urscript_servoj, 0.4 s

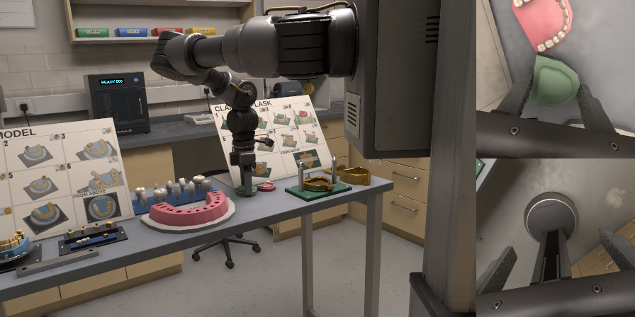R joints 132 20 -85 141 -67 39 -139, 296 -112 341, 0 0 -100, 0 -100 0, 110. L joints 96 55 -123 107 -62 -5 -116, 450 409 23, 0 0 -100, -97 -25 0, 59. Torso joints 787. Base. Camera -603 312 380, 96 11 -24, 10 -99 -6
servoj([2.3083, 0.3448, -1.4777, 2.4590, -1.1670, 0.6782, -2.4174]) # right
rq_move(0) # right
servoj([1.6747, 0.9683, -2.1476, 1.8756, -1.0811, -0.0818, -2.0168]) # left
rq_move(118) # left
set_torso([0.787])
set_base([0.000, 0.000, 0.0000])

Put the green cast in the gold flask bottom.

servoj([2.3077, 0.3480, -1.4781, 2.4607, -1.1672, 0.6779, -2.4191]) # right
servoj([1.8030, 0.9572, -2.0850, 1.9884, -1.2178, -0.0054, -1.8540]) # left
rq_move(140) # left
